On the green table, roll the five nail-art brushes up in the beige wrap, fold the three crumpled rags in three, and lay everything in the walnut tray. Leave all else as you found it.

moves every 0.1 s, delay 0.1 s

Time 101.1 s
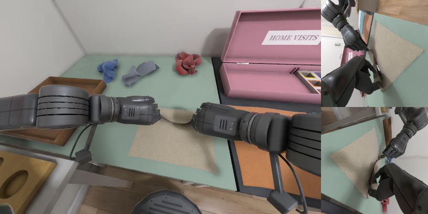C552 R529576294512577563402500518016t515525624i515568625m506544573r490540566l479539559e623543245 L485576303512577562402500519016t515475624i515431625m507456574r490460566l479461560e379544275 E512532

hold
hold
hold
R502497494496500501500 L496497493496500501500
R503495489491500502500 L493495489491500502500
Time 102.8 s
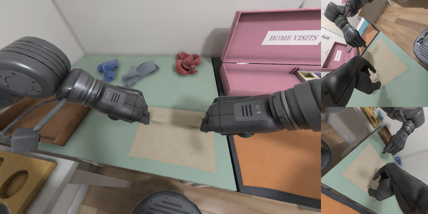C552 R531568282505597526402500518016t515525624i515568625m506543574r490540566l479539559e624536241 L478568292505597525402500519016t515475624i515431625m507456574r490459566l479461560e378540274 E512532

hold
hold
hold
R500500499
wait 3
R497499491497500501500 L500499490497500501500
R494499482494500501500 L499499481494500501500
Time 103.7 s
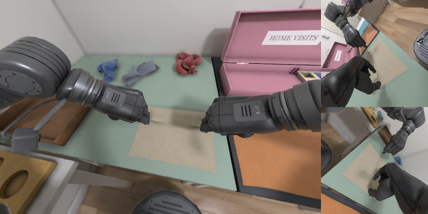C552 R531569282505597525402500518016t515525624i515568625m506543574r490540566l479539559e624536241 L478568291505597524402500518016t515475624i515431625m507456574r490459566l479461560e378540274 E512532

R492500476492500501500 L499500475493500501500
R492502475493500501500 L499502475493500501500e498497497
R492504476493500502500 L499505475492500502500
R493506477492500502500 L499507476492500502500
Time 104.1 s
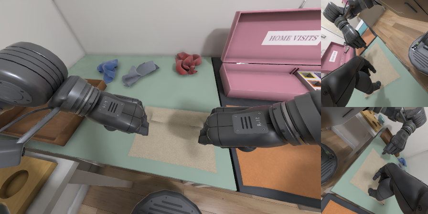C552 R528570272503599515402500518016t515525624i515568625m506543574r490540566l479539559e624536242 L477569281503599515402500519016t515475624i515431625m507456574r490459566l479461560e378539274 E512532

R493510479492500502500 L499511478492500502500
R494513481492500501500 L500514481492500501500
R495518485492500501500e500505502 L500518486492500501500
R497520490493500502500 L500520492493500501500
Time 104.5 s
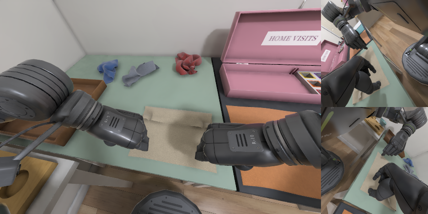C552 R525574265501600505402500518016t515525624i515568625m506543574r490540566l479539559e623537242 L477574274501600505402500518016t515475624i515431625m507456574r490459566l479461560e378540274 E512532

R499516495 L500516496
R500509498 L500510498
R500505499500500500500 L500505498
R500505499 L500504499
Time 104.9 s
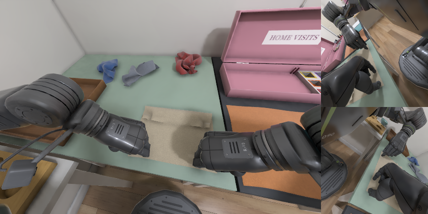C552 R525580263500600500402500518016t515525624i515568625m506543574r490540566l479539559e624539242 L477580272500600500402500518016t515475624i515431625m507456574r490459566l479461560e377543273 E512532

hold
L500501500t500499500i500501500
Lt500492498i501508498m500500498r500500499l500500499
Lt501485496i502515496m500500497r500500497l500500497
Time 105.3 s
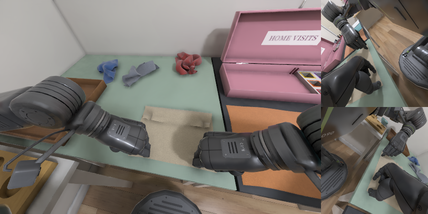C552 R525580263500600500402500519016t515525624i515568625m506543574r490540566l479539559e624540243 L477581273501600500402501518014t515473624i515432625m507456574r490459566l479461560e377543274 E512532

Lt501483495i502517495m500500497
Lt501490497i501510497m500500497r500500497l501500497
R500502499 Lt500499501i500500501m500500497r500500497l501499498
Ri500500501 Lt500503502i500497502m500500497l501499498
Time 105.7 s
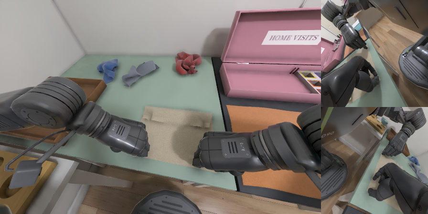C552 R525580263500600500402500519016t515525624i515568625m506543574r490540566l479539559e624540242 L477581273500600500402500518000t516461620i517446621m507456570r490460562l479461556e377544274 E512532

Lt499504502i499496502m500500497r500500497l500500498
Lm500500497r500499497l500500498
Ri499501500 Lt500504502i499497502r500499499l500499499
Lm499500500
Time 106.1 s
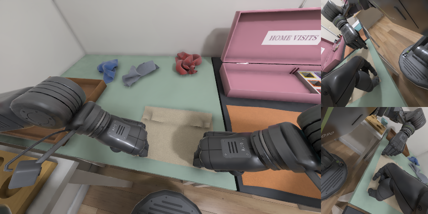C552 R525580263500600500402500519015t515525624i515567626m506543574r490540566l479539559e624540242 L477581273501600500402501518000t515464622i516442624m507456566r490459559l479460554e377544274 E512532

R500502499t500505500i500494500 Lt500499500i500501500m500500502r500500502l500500501
R499502500i500495500 L501500499t501494498i501506498m499500500r500499500l500500499
R498502500t500505500i501494500 Lt500493498m500500498r500499498
R498502500t500505500i501492500 L502500498m500500497l500499498
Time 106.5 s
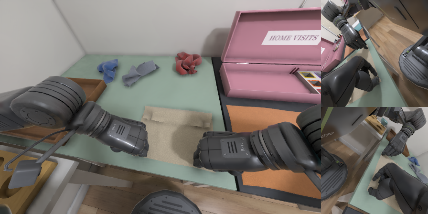C552 R524580263499600500402499518010t515529624i515564626m506543574r490540566l479539559e624540243 L477581273500600500402500518000t516461622i517446623m506456566r490458559l478459553e378543274 E512532

R498502500 L502499498m500500497r499499497l500499498
Rt500505500i501492499 L502499499m500499498
R499503499t500505500i501491499 L502499499
R499503499t500505500 L503499499i500503499
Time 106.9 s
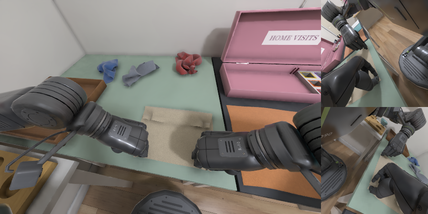C552 R523580264499600500402499519003t515533625i516559626m506543574r490540566l479539559e623540244 L478581272501600500402500519000t516460622i517446623m506455564r490457557l478458551e378543274 E512532

R499502499t500505500i501492499 Lm500500499
R499502499t500505500i501492498 L502499499
R498502499t500505500i501493498 L502499499
R497502500t500506500i501496499 L502499499
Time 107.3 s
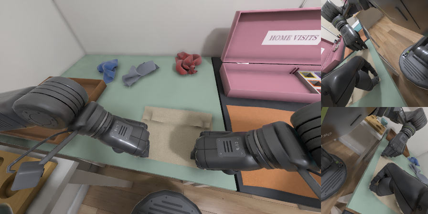C552 R522580264500600500402500518000t515537625i517550625m506543574r490540566l479539559e622540245 L479581272500600500402500518000t516460622i517446623m506455563r489457556l478458551e378543275 E512532

Rt500508499
Rt500509499
Rt501507498i500499499
Rt501510497i501494498m500500499r500501499l500500499
